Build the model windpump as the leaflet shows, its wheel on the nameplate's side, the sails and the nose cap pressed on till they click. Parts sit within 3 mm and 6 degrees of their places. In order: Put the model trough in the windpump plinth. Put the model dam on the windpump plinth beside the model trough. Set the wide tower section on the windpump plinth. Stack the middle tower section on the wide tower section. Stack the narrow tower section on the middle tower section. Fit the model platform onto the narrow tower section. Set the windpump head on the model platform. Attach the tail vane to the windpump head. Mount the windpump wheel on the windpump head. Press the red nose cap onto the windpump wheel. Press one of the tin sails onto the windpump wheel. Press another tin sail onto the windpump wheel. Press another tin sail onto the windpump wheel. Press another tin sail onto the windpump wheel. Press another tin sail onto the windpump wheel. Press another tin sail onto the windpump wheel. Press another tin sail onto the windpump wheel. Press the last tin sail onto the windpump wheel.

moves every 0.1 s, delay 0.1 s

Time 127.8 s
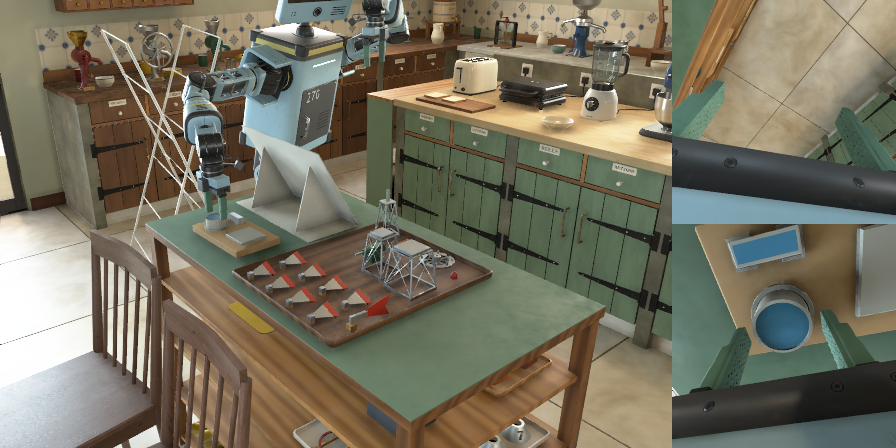C524 R409685701504600500570497429070e386611774 L532604840500600501548499587110e557580906

R526445495496467493500
R532446496495465494500
R536448498494464495500
R540452500493464496500
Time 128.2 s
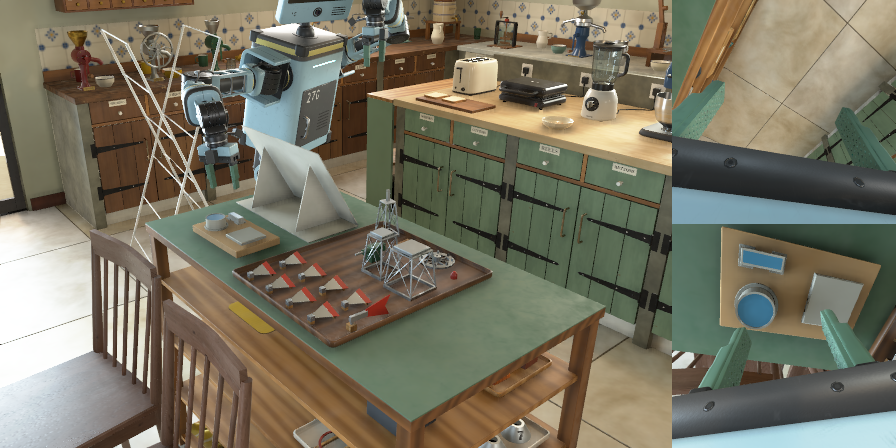C524 R418665700513599497592487463070e386610774 L532604840500600501548499587110e557580906

R542455502493464496500
R544459504492465497500
R546462506491465498500
R548466509491465499500
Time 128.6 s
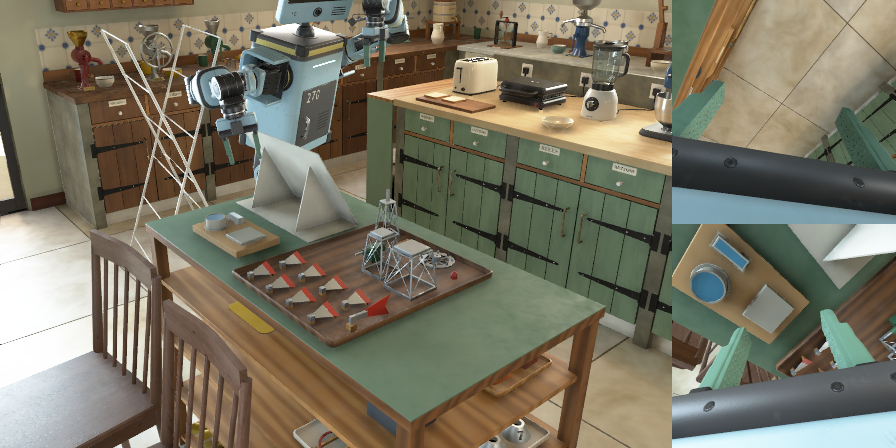C524 R437643701521598494595481523070e393611769 L532604840500600501548499587110e557580906

R549470511491465500500
R550474513491465501500
R552478514491465501500
R553482516491465502500
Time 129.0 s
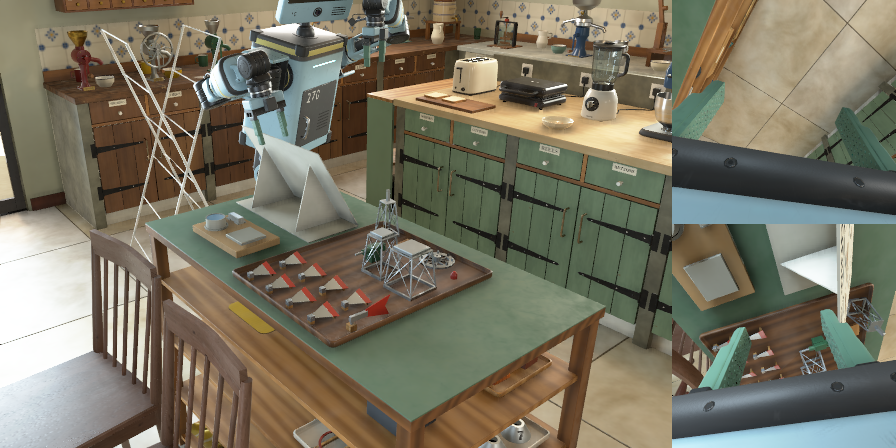C524 R458630706524597492570488570070e405612764 L532604840500600501548499587110e557580906

R553485517490466503500e530499490
R553489518490466503500
R554493520491465504500
R554498521491465505500
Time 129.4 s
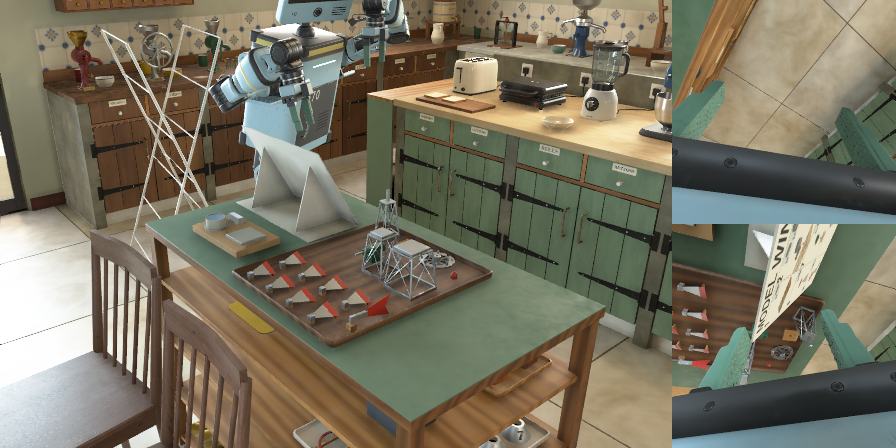C524 R478625713524597490533501595070e415612760 L533604840500600501548499587110e557580906

R554501520491466505500
R554505521491466506500
R553508522492466507500
R552511522492466507500
